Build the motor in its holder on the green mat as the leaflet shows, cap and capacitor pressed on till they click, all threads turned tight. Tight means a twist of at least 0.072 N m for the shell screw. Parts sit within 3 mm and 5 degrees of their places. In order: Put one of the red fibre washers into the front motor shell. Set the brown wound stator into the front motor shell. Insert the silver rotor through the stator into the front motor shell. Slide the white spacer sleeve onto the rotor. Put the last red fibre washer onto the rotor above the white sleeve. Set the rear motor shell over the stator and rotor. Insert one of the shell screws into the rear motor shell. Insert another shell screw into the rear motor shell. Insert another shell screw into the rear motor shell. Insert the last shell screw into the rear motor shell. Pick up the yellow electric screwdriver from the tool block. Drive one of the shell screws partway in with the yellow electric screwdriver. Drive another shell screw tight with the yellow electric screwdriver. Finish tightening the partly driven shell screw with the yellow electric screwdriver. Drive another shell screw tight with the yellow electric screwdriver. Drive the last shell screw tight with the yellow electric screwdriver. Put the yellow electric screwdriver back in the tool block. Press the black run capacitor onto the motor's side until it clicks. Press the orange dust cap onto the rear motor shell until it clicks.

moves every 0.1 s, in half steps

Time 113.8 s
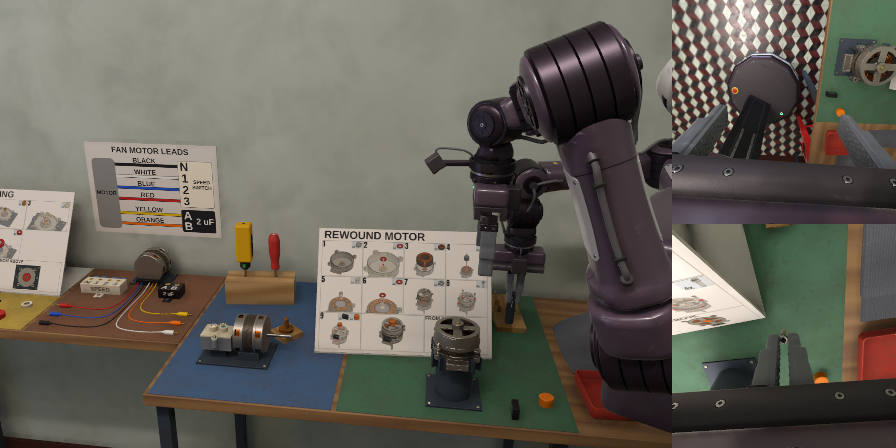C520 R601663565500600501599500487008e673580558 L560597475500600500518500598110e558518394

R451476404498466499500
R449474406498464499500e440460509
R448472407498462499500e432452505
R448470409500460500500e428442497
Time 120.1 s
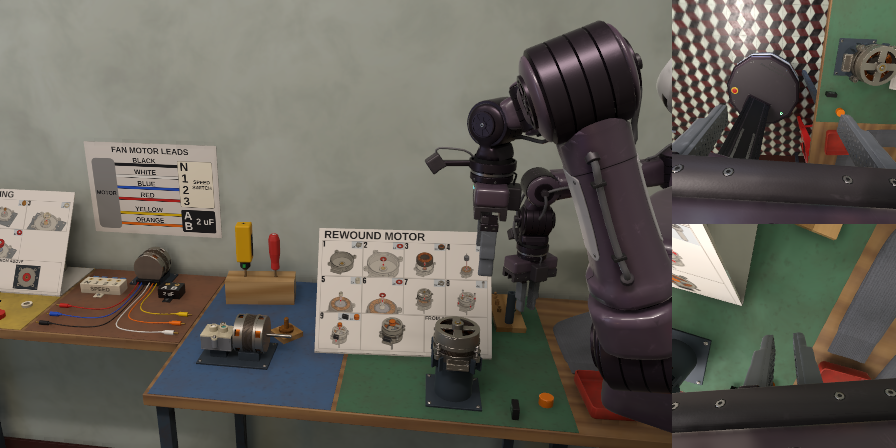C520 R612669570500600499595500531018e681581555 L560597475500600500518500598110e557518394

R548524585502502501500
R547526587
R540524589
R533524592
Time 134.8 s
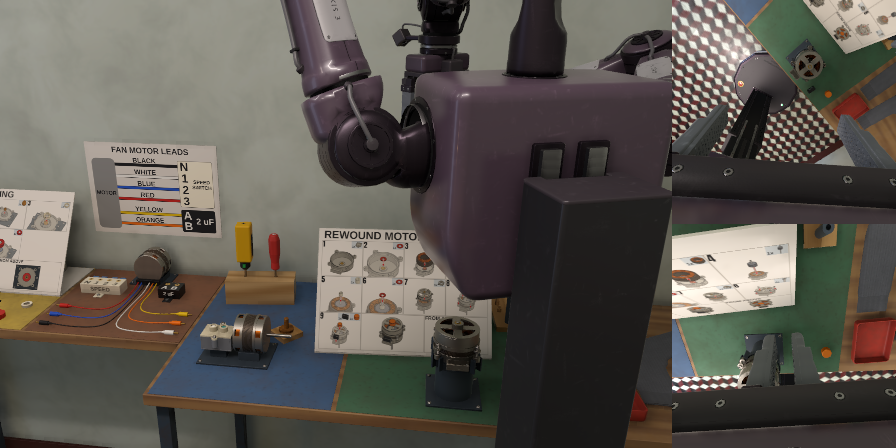C520 R589624576500600500599500490015e645526537 L544555523500600500581500558110e488476464

B511512474
B506507486
B501503494
B499505492
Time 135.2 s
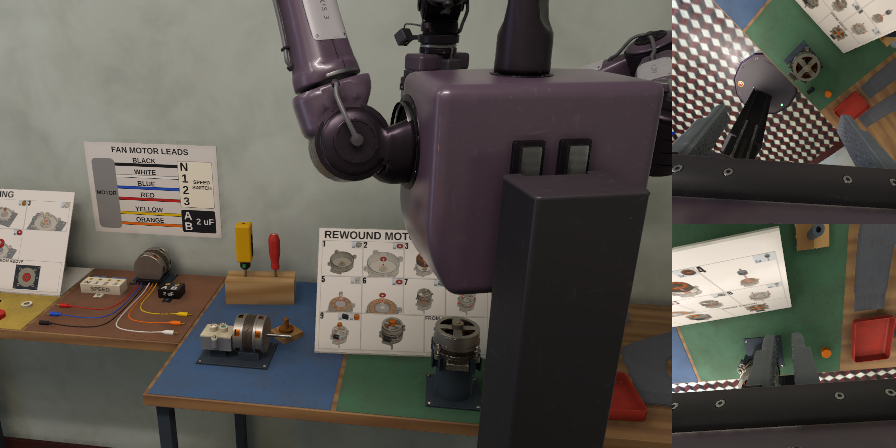C520 R591624577500600500599500486015e646526535 L545555526500600500583500555110e485476470

B499512481
B499519469
B499526459
B499532450
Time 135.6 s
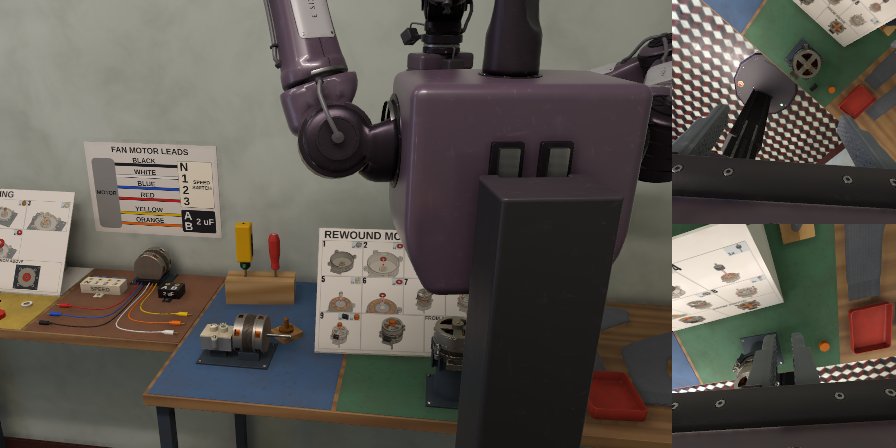C520 R597624571500600500597500475015e645526526 L545555525500600500589500546110e480476476

B500537442
B500541435
B500544430
B500546426
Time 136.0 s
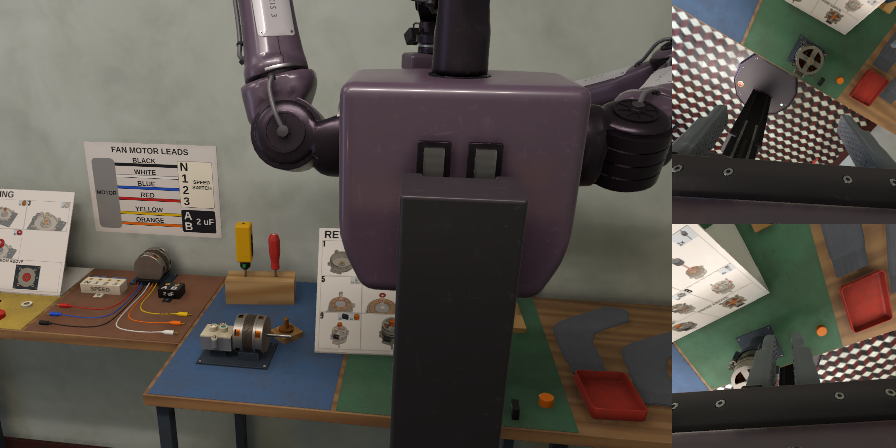C520 R603624560500600500590500456015e643526506 L544555525500600500596500527110e471476489

B500548424
B500548423
B500547425
B500545428
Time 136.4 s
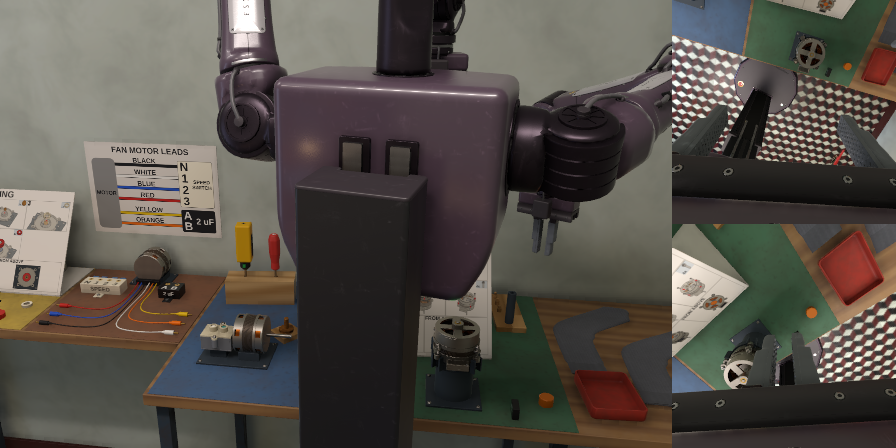C520 R609624545500600500577500436015e635526483 L543555525500600500600500504110e464476507

B500543433
B500539439
B499533446
B499527455
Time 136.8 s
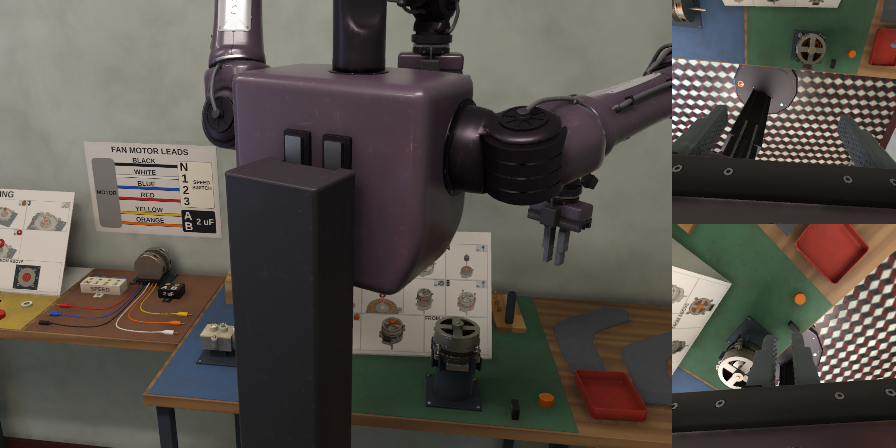C520 R610624533500600500564500423015e624526467 L542555526500600500599500485110e461476523

B499522465
B500516475
B500508486
hold
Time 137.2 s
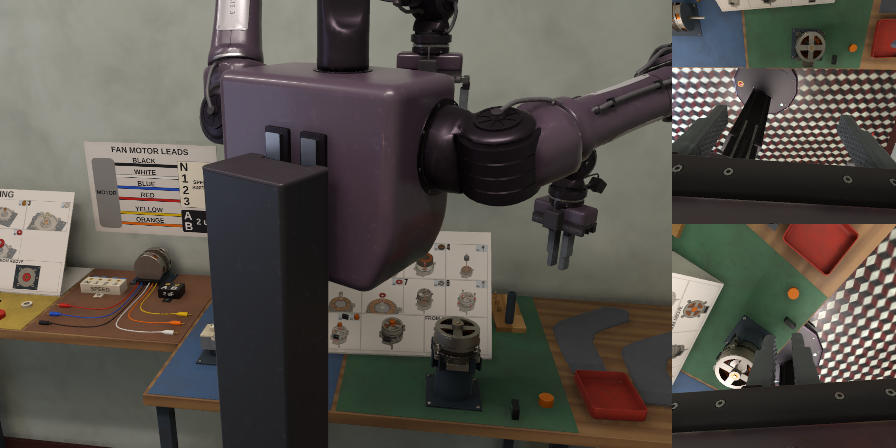C520 R610624529500600500559500419015e619526460 L541555526500600500598500479110e461476530

hold
hold
hold
hold
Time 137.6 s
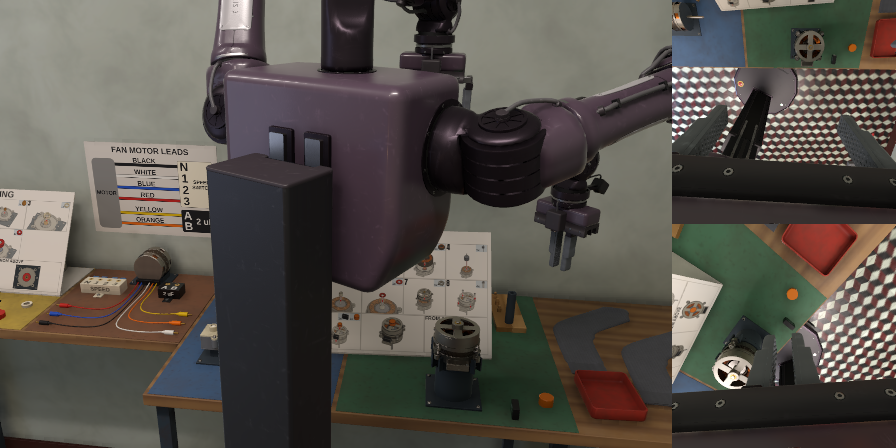C520 R611624528500600500559500419015e619526460 L543555525500600500598500479110e461476530

hold
hold
hold
hold
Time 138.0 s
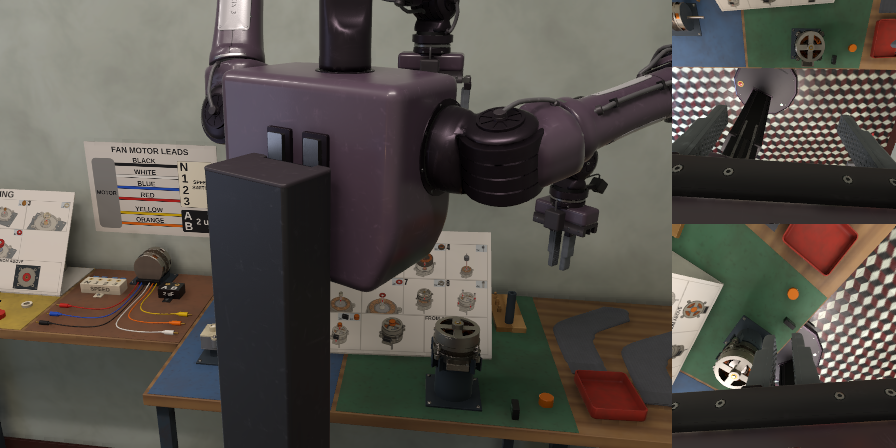C520 R611624529500600500559500419015e619526460 L542555526500600500598500479110e461476530

hold
E506500
E526499
E556498
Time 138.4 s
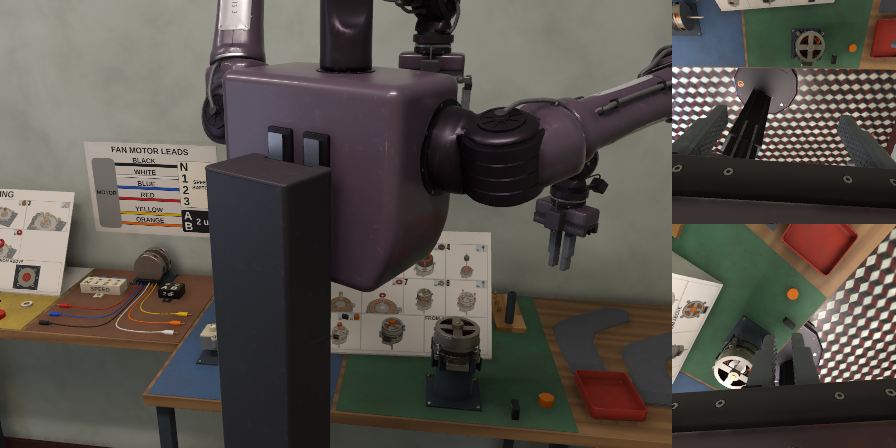C520 R611624529500600500559500419015e619526460 L542555525500600500598500479110e461476530

E589498
E617497
E635497
E640496
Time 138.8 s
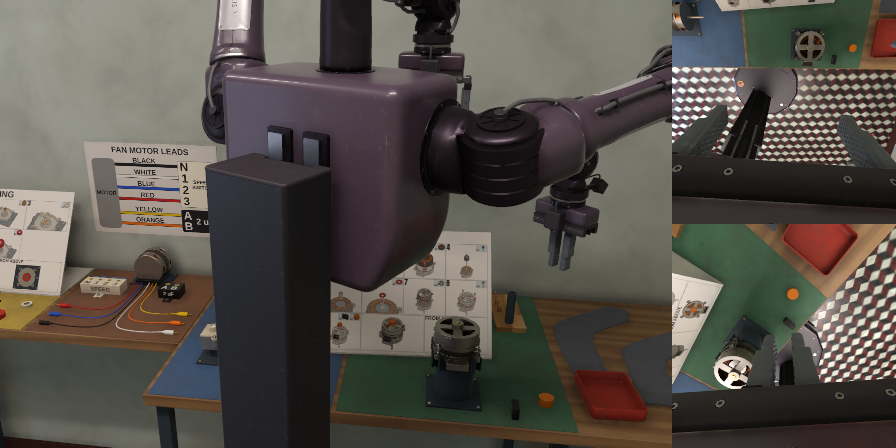C520 R611624529500600500559500419015e619526460 L542555526500600500598500479110e461476530

E632496
E611497
E581498
hold
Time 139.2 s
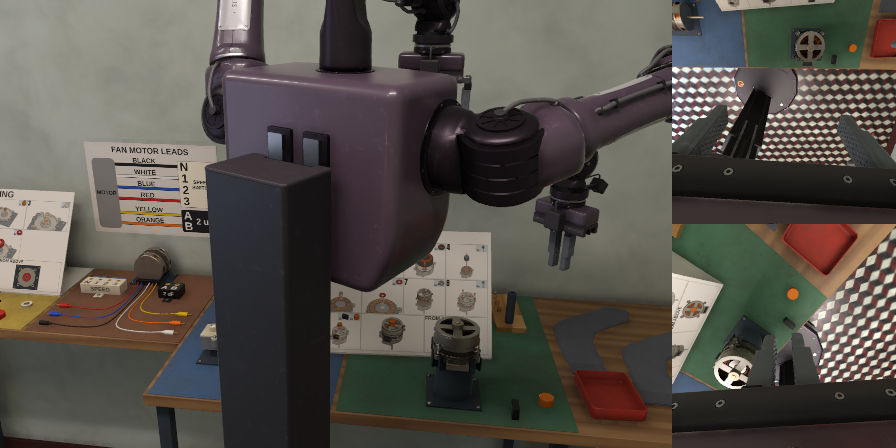C520 R611624529500600500559500419015e619526460 L542555526500600500598500479110e461476530

hold
hold
hold
hold
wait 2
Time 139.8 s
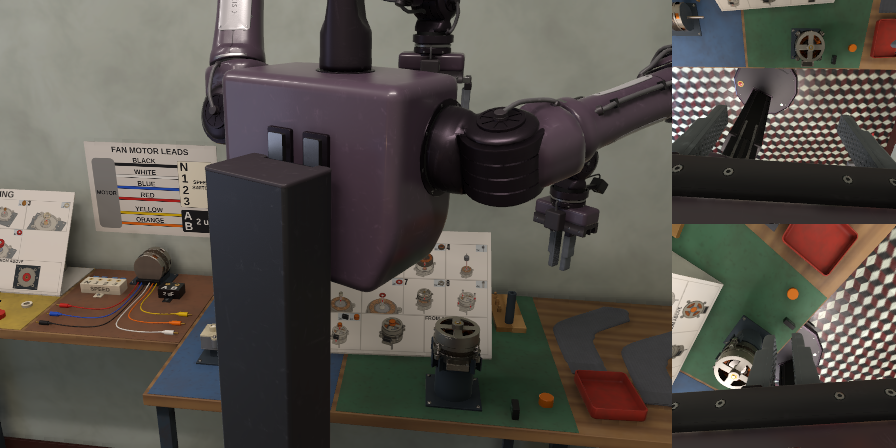C520 R611624529500600500559500419015e619526460 L542555526500600500598500479110e461476530

R502484499 L493490512500488500460e503504510
R513470501 L487484528500474500460e502510522
R537474507 L481498551500456500460e501520543
R558486509 L476516573500440500500e497526551
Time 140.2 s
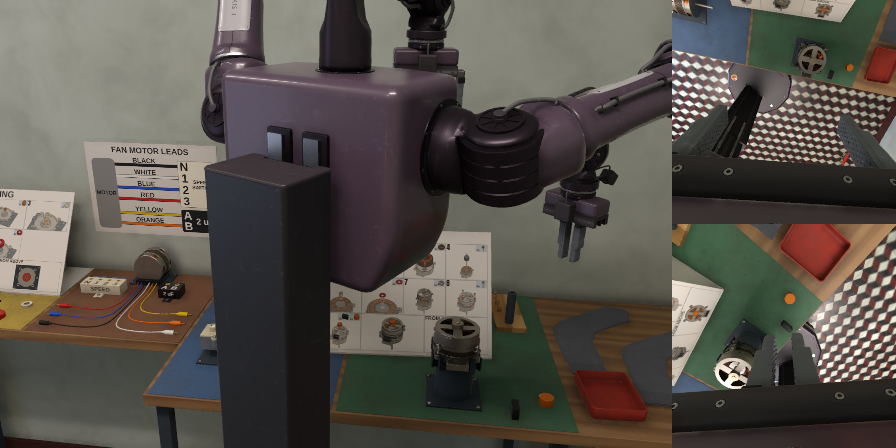C520 R617620529500600500559500419015e619524460 L539554534500600500600500505110e461478535

R565500511 L473532584500432500500
R559510511 L473538586502430499460
R536520505 L473540584502430499473
R515520500 L470542583502428499500
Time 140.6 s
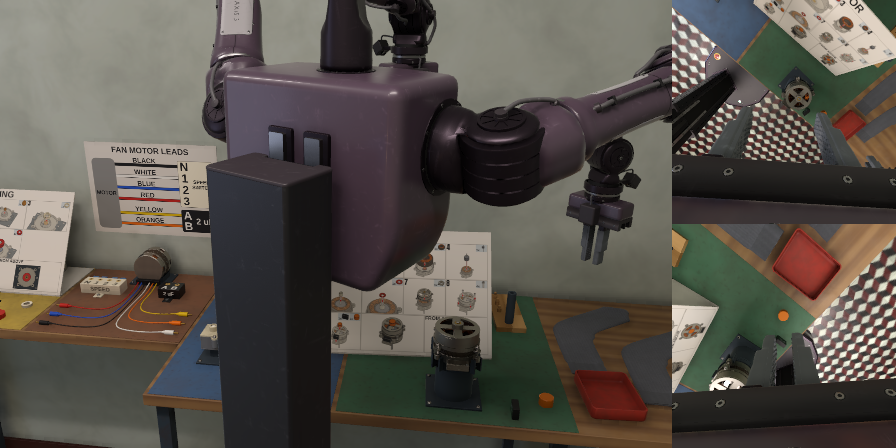C520 R628623532500600500559500419015e618526462 L534563554500600500583500556062e457485545

R501512498 L470542581500428500500
R497502497 L470542581500428500500
L471544584502428501500e500528531
L473544586502430499500e503528528
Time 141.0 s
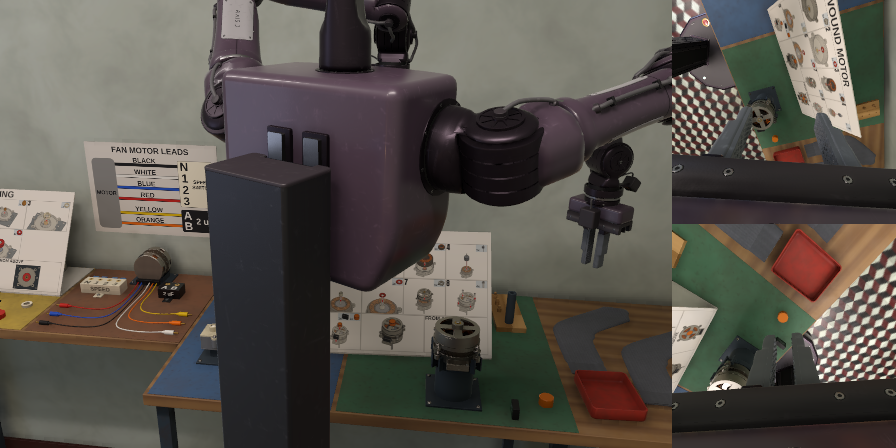C520 R628624531500600500559500419015e619527462 L528573572500600500541500591062e455492553

L475542583502430499500
L475542583502428499500
L472542580502428499500
L467542577500428500500
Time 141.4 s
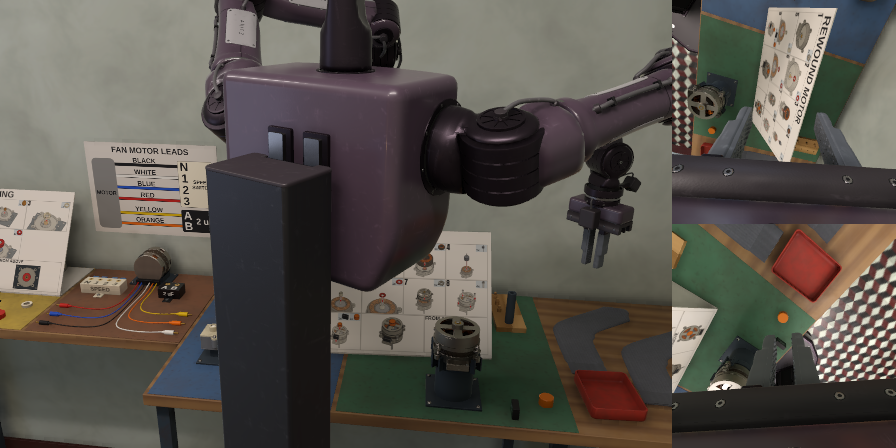C520 R628624532500600500559500419015e619527462 L523583591500600500486500599062e454499559

L461542572500428500500
L456542568502430499500
L451542563502430499500
L445542556502428499500e490530517
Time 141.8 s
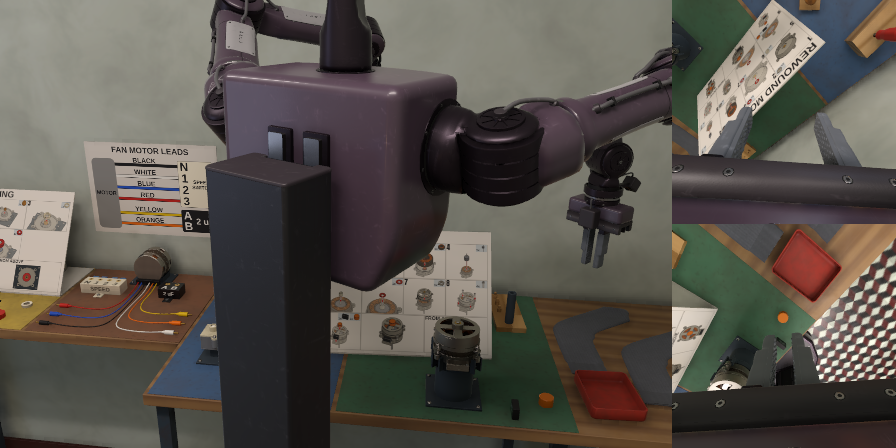C520 R628624532500600500559500419015e619527462 L513593606500600499436501577062e451507565

L437542550502428501500
L431542543500428500500
L425542537500428500500
L420542534502428499500
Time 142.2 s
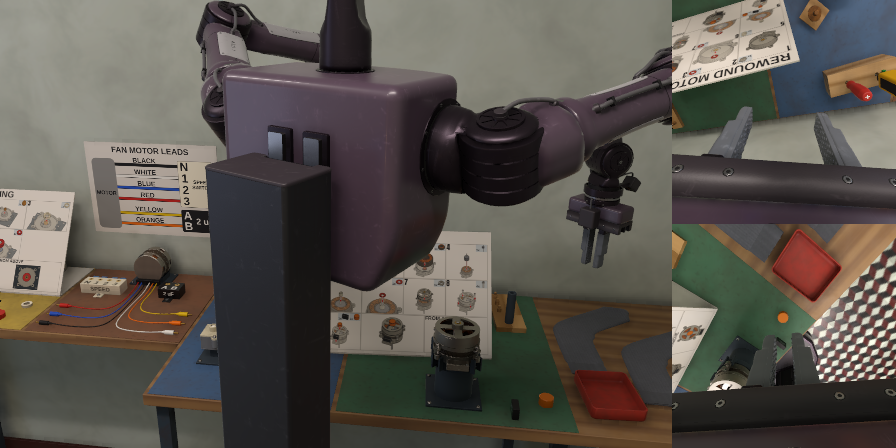C520 R628624532500600500559500419015e619527462 L497603616500600500405500531062e444515567

L420542532502430499500
L417542531500430500500
L417542531501428502500
L419542530501428502500
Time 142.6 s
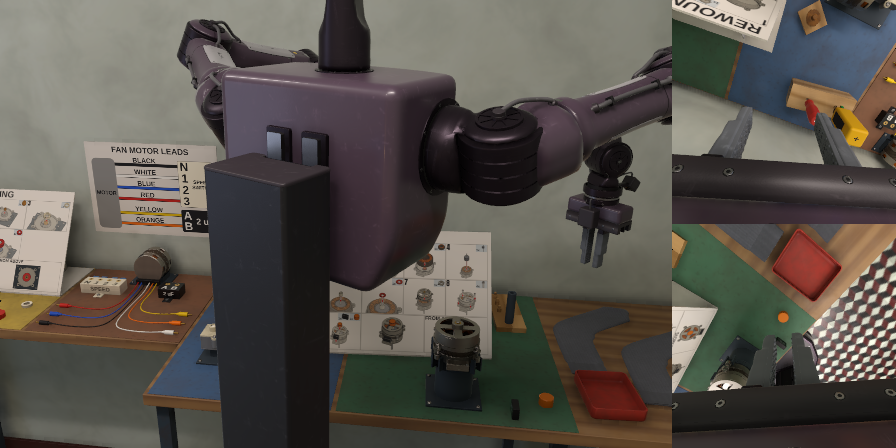C520 R628624532500600500559500419015e619527462 L478613624500600500403500476062e434523567

L421542530500430500500
L419542530502428499500
L417540529501428502500
L417542529501428502500
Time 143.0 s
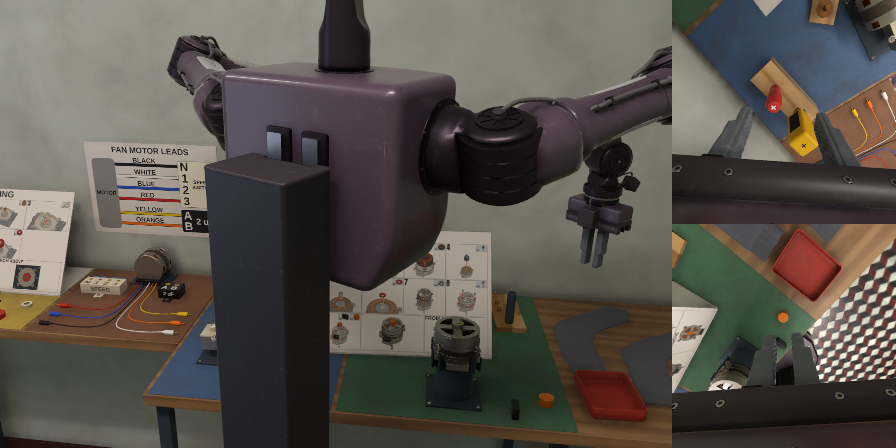C520 R628624532500600500559500419015e619527462 L460622632500600499430500428062e429531567

L419544530502428499500e500542508
L421546530502430499500
L424550525501436502500
L438550523501444502500
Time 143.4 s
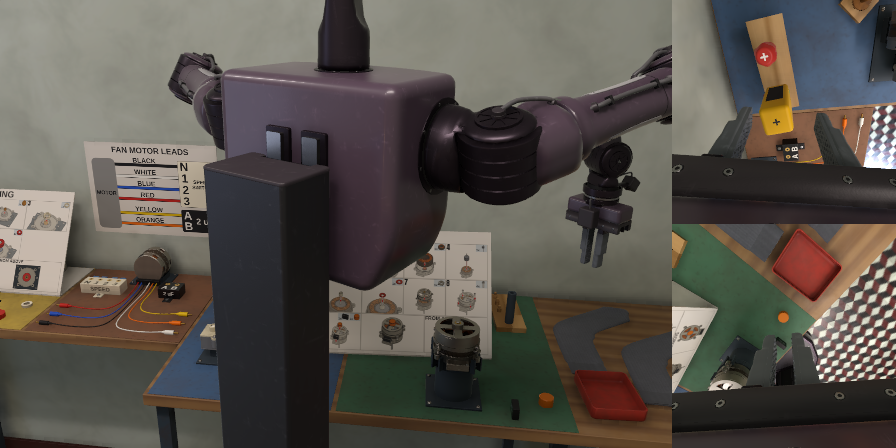C520 R628624532500600500559500419015e619527462 L443634639500600500475500403062e429539568

L459544515500462500500
L479534506502480499500
L491518498
hold
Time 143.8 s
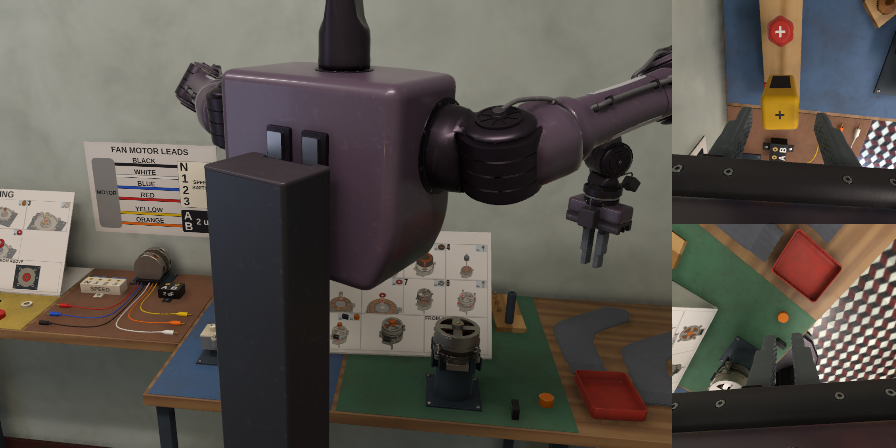C520 R628624532500600500559500419015e619527462 L438641641500600500489500401062e431544570

L498496494500500500500
hold
L501498496
hold
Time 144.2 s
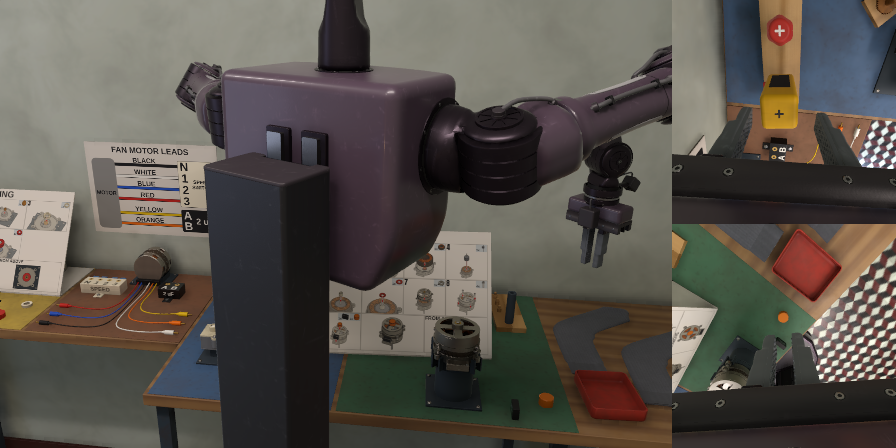C520 R628624532500600500559500419015e619527462 L438640641500600500489500401062e432544570

hold
L502496493
R500500494 L504494491
R502500493
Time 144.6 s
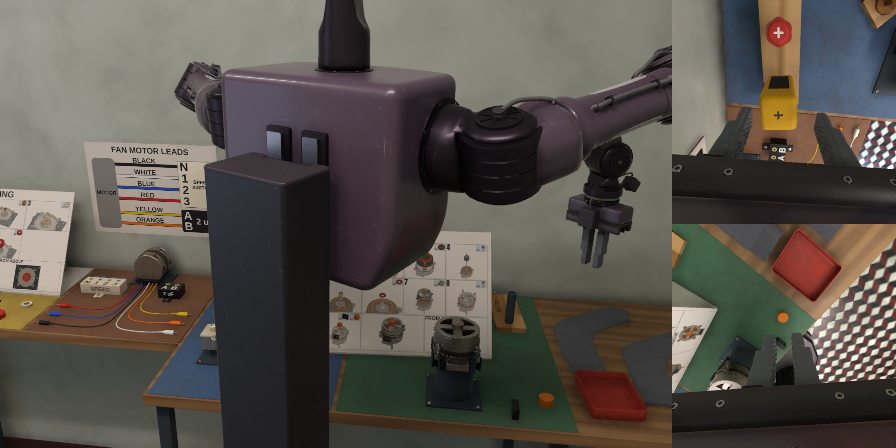C520 R628624531500600500559500419015e619527462 L439640640500600500489500401062e431544570

L502496493
hold
hold
L498500499500494500500
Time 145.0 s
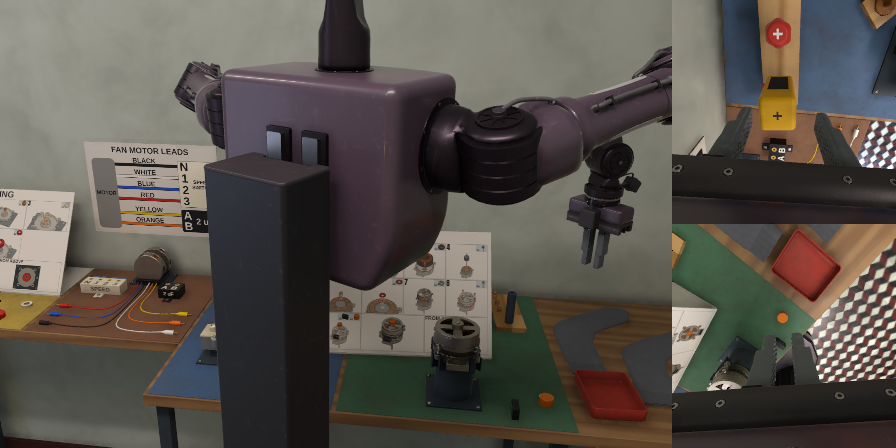C520 R628624531500600500559500419015e619527462 L439640640500600500490500401062e431544570

L494504502501488502500
L495506503502486501500
L497504503502488499500
hold
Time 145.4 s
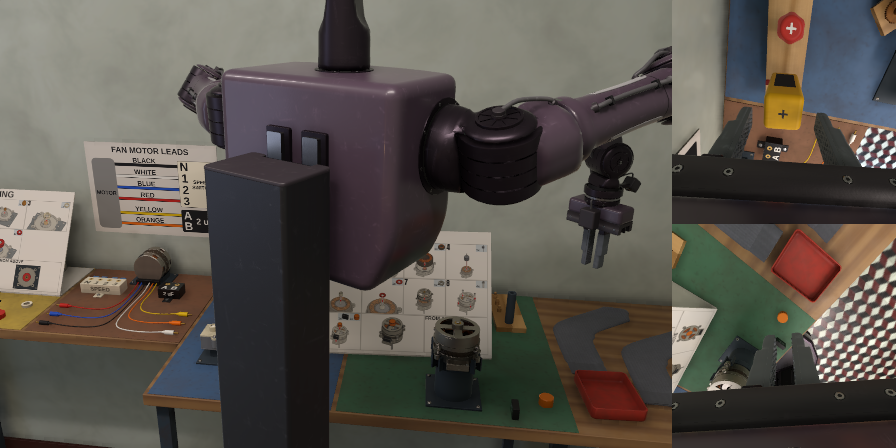C520 R628624531500600500559500419015e619527462 L437642642500600500499500400062e433545570

L501500498
L501514496
L500530494
L498540494
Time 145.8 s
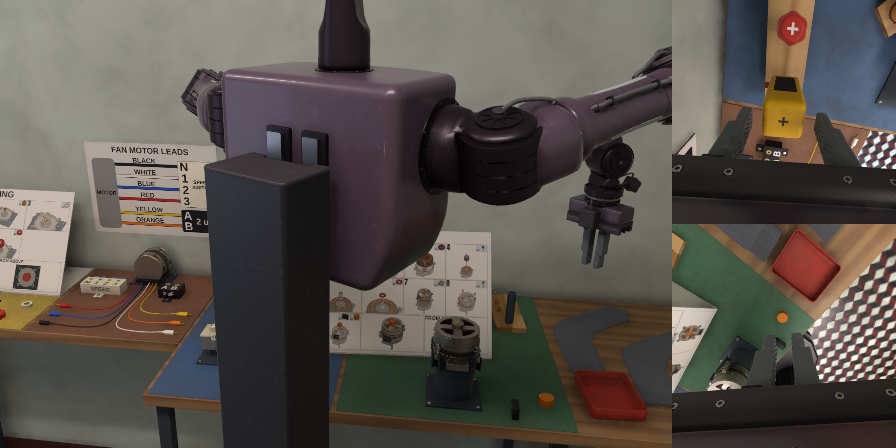C520 R628624531500600500559500419015e619527462 L438647642500600500499500400062e434547571

L499544496
L501540496
L501532496
L501520496
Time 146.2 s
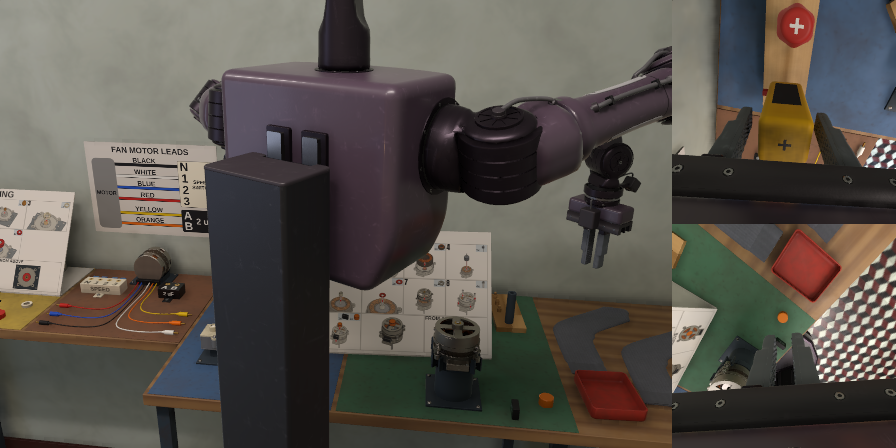C520 R628624531500600500559500419015e619527462 L437656642500600500499500400062e438553572

L501512496
hold
L500498494
L500496494500500500460
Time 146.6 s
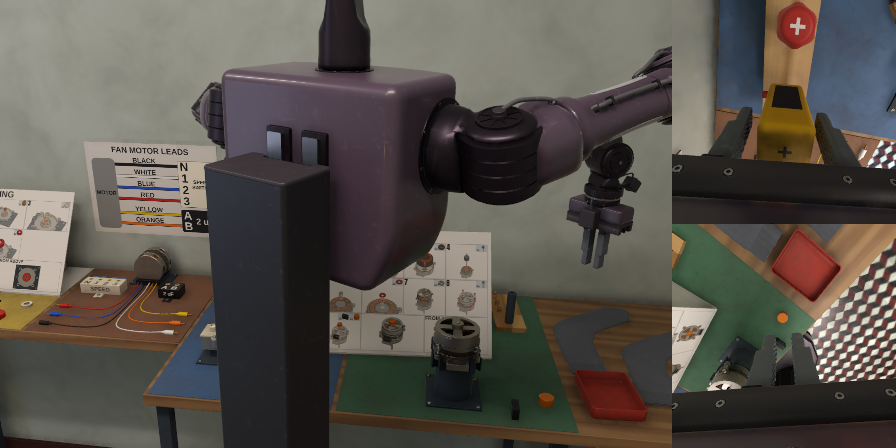C520 R628624531500600500559500419015e619527462 L437657642500600500499500400062e439555572

L500498494500500500460
L500498494501500502460
hold
hold
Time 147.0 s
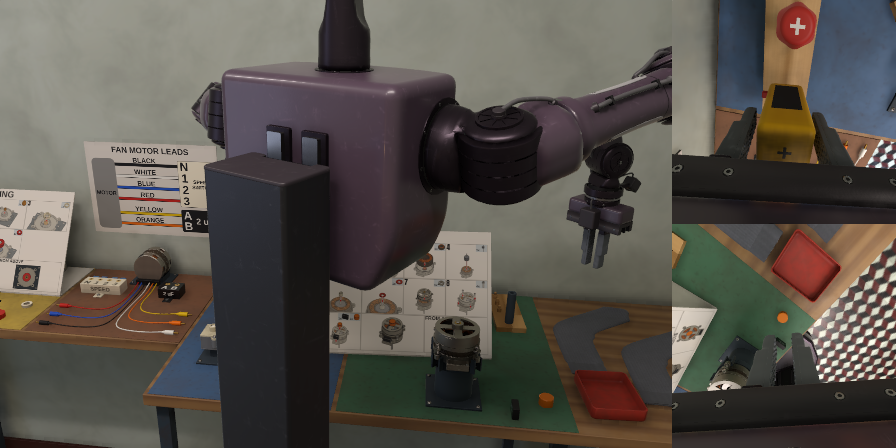C520 R628624531500600500559500419015e619527462 L438657642499600500499500400046e439555572

L500496494500500500460
L501496496500500500460
L501496496500500500490
L501496496502500499490
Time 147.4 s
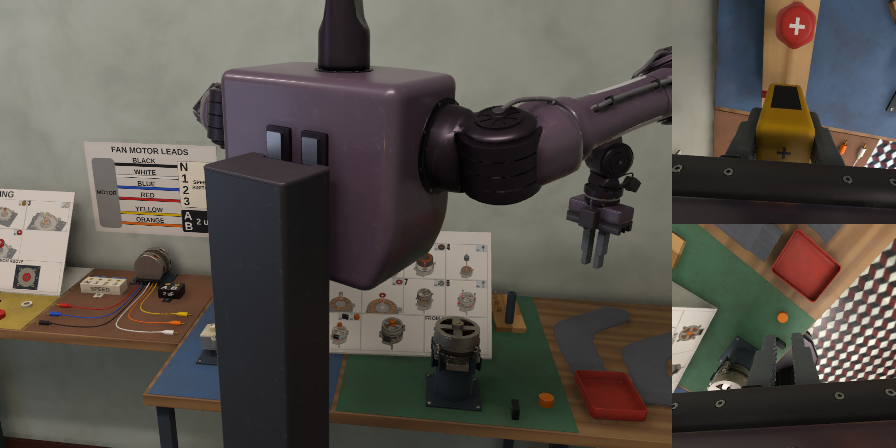C520 R628624531500600500559500419015e619527462 L438657642499600500499500400042e440555572

L501496496502500499490
hold
hold
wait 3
L501472496
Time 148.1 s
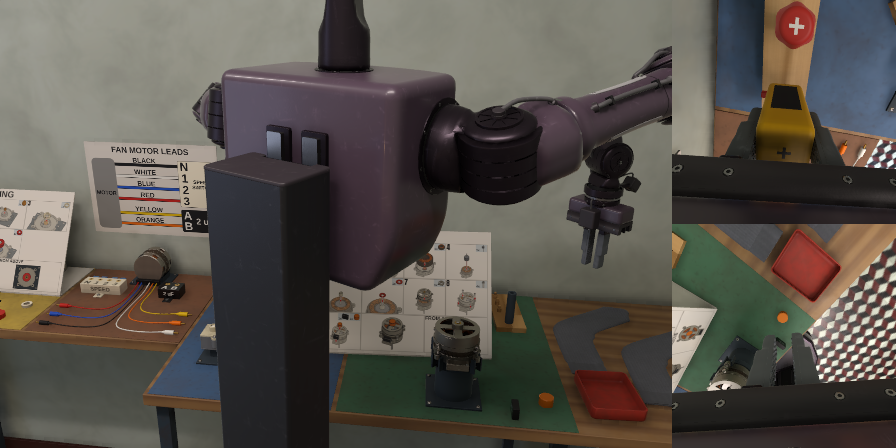C520 R628624531500600500559500419015e619527462 L438657642499600500499500400042e439555572

L501446496
L501420496
L502404493
L507402486
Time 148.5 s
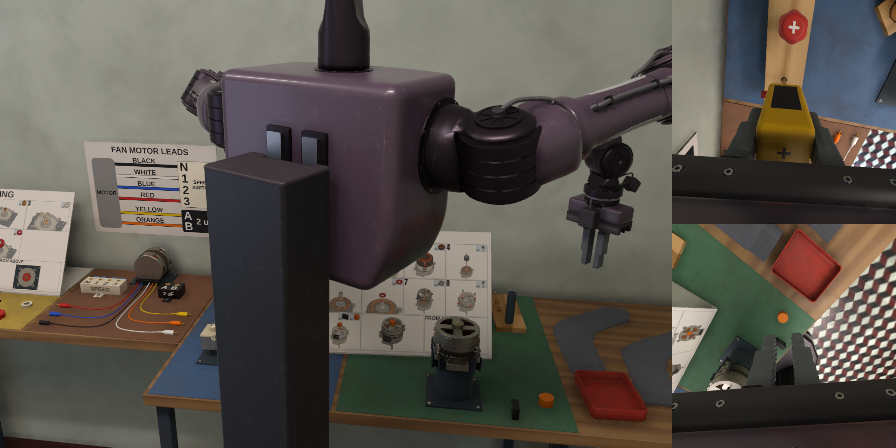C520 R628624531500600500559500419015e619527462 L438642642499600501499501400042e433546570

L516414475
L533438454
L551460435
L562474421500502500500
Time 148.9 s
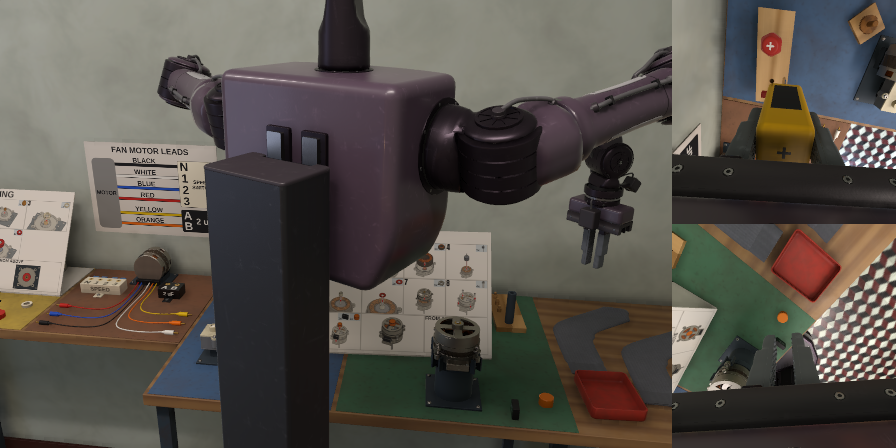C520 R628624531500600500559500419015e619527462 L445629633499600501499501400042e422540564

L566482416
L568486415498502499500
L570488415498502499500
L571490417500504500500
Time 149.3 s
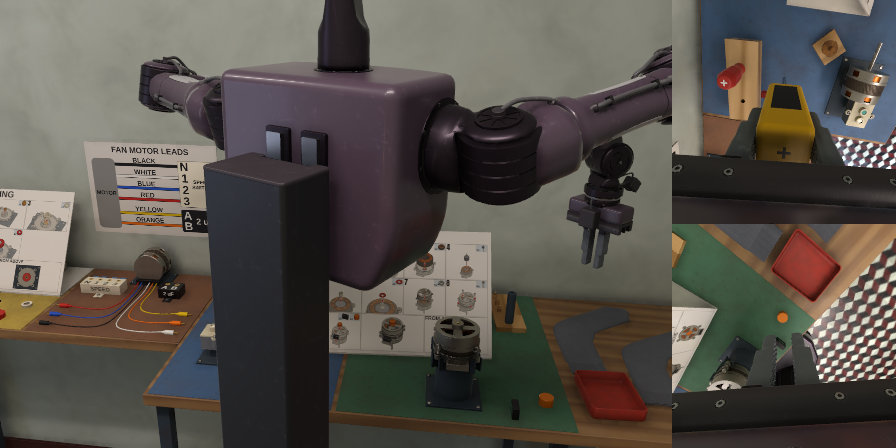C520 R628624531500600500559500419015e619527462 L459626616500600501497501400042e414541559

L571490417
L569488417498504499500e512492507
L571488417498504499500e520486513
L573488418500506500500
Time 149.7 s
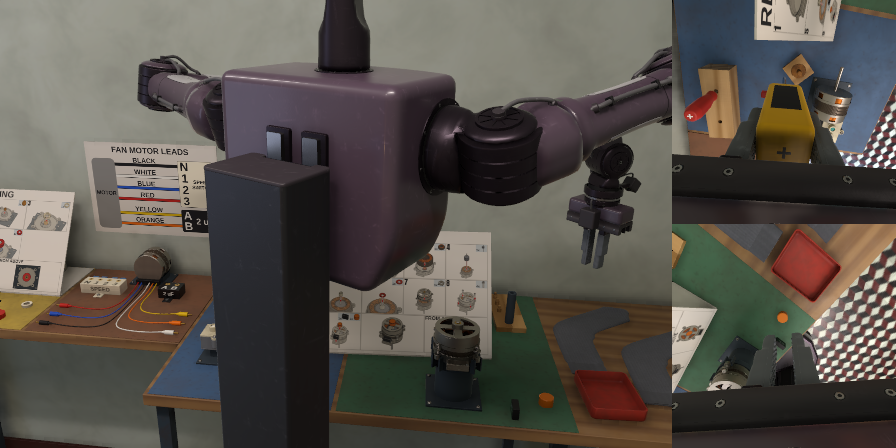C520 R628624531500600500559500419015e619527462 L475624598500600500494500400042e414540559

L574490420500508500500
L574490420498508499500e545482527
L576488422498508499500e556470531
L576486422500508500500e567462532
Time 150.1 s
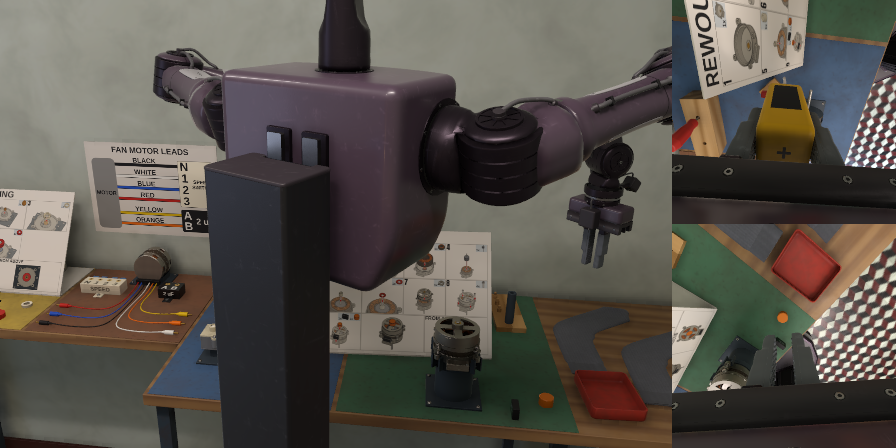C520 R628624531500600500559500419015e619527462 L492622581500600500488500401042e422536564

L574486422500508500500e572460530
L575486424500510500500e578466529
L575486424500510500500e583468525
L577484423499508498500e593458516
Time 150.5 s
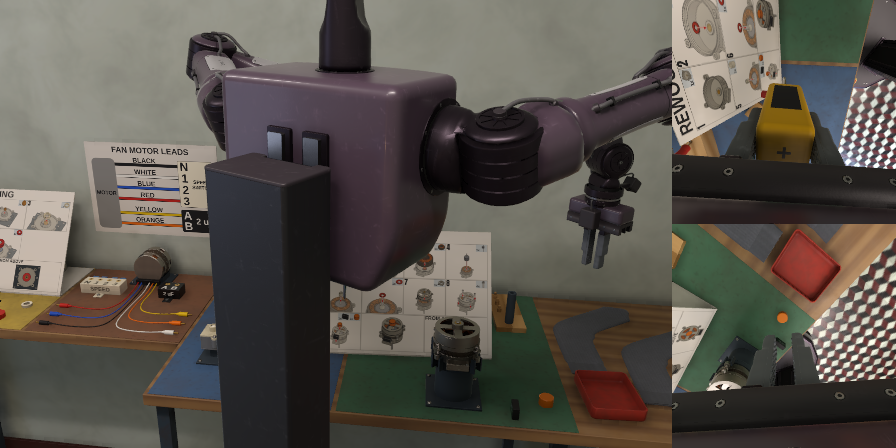C520 R629624531500600500559500419015e619527462 L508620565499600500482500402042e439528570

L575480426499506498500e598458509
L575480426500506500500e603470505
L575480426500506500500e602482502
L576478428499506498500e599482492
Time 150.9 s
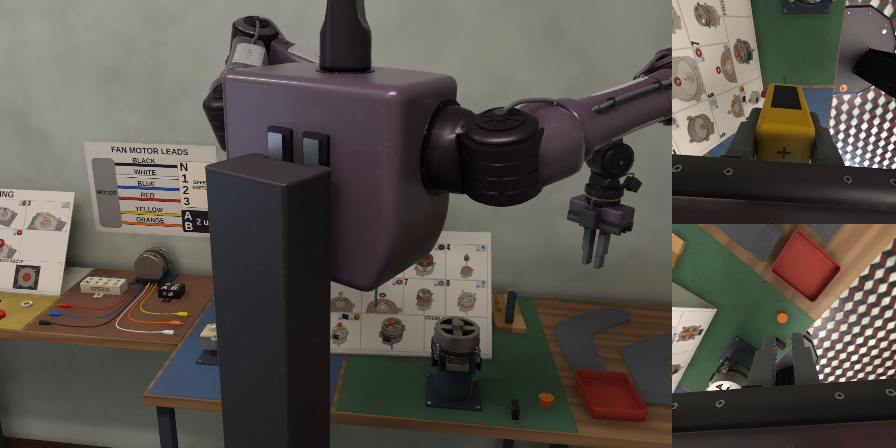C520 R629624531500600500559500419015e619527462 L525617549499600501477500403042e461521572

L576476428499506498500e597474482
L574476428500506500500e599466469
L574478430500504500500e596474464
L574486430499504498500e590492465
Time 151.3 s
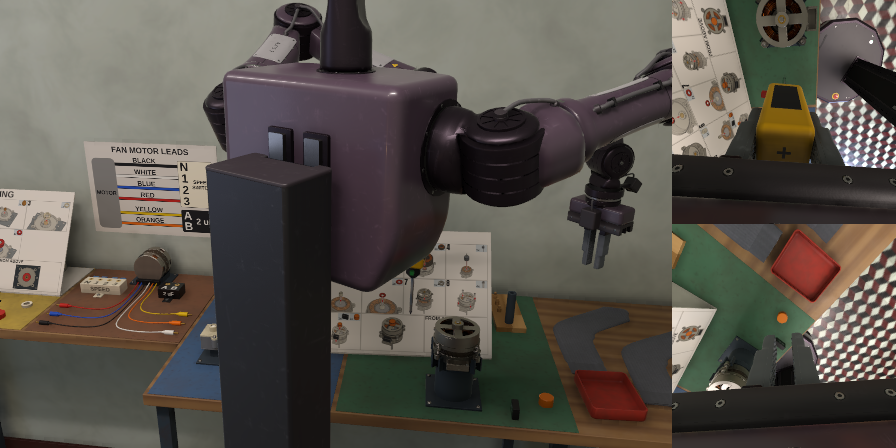C520 R629624531500600500559500419015e619527462 L543612533499600501473500404042e483515566

L568496436499504498500e584502465
L544512457
R496498499 L521522478
L504516493
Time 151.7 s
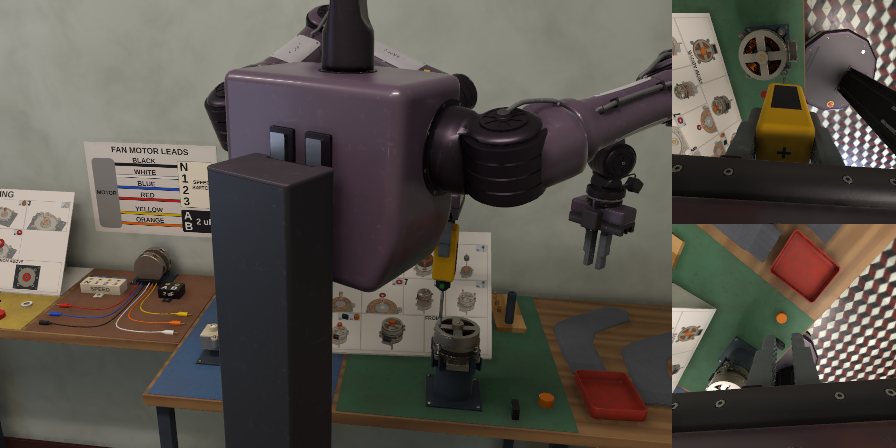C520 R629625531500600500559500419015e619527462 L554615523500600501471500404042e496517560

hold
hold
hold
hold
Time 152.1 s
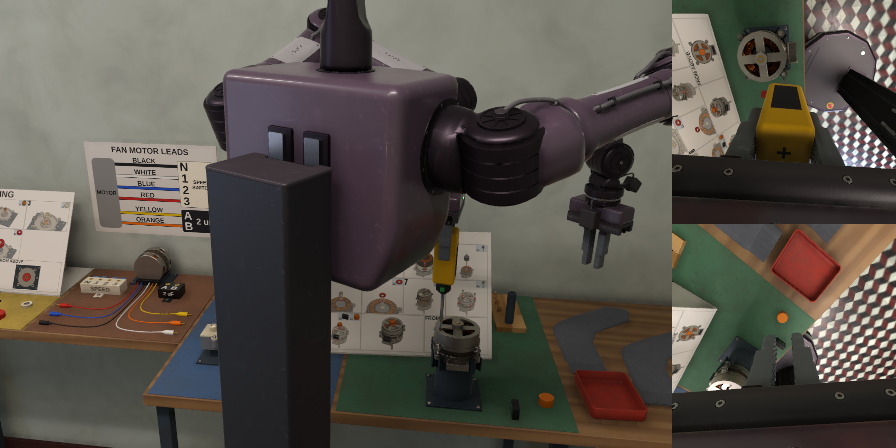C520 R629624531500600500559500419015e619527462 L554616523500600500471500404042e497517560

hold
L496498501
L493498504
hold
